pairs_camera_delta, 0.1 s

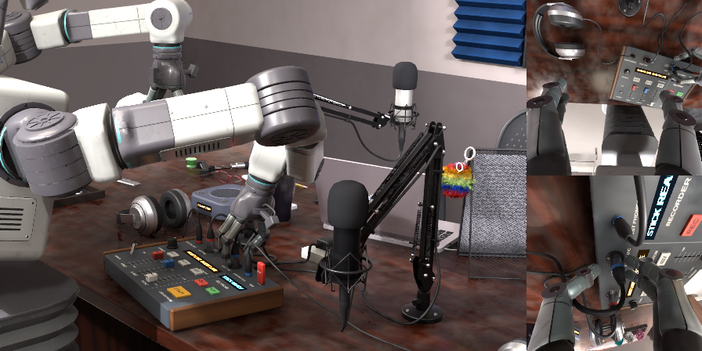R -52 158 1777, -30 88 38, -79 0 -61, 34, tips 0 -28 146, 12 23 147, -12 23 147. L -203 -102 1881, -1 97 26, 66 20 -72, 126, tips 0 75 145, 12 -74 147, -12 -74 147. Camera 1428, 1 -97 -26

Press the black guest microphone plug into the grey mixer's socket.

R: position x=+5 y=-26 z=-6 grip=-3 thumb thumb_x=+0 thumb_y=+3 thumb_z=+0 index index_x=+0 index_y=+0 index_z=+0 middle middle_x=+0 middle_y=+0 middle_z=+0 | L: position x=+0 y=+0 z=+0 rotation rx=+0.0 ry=+0.0 rz=-0.1
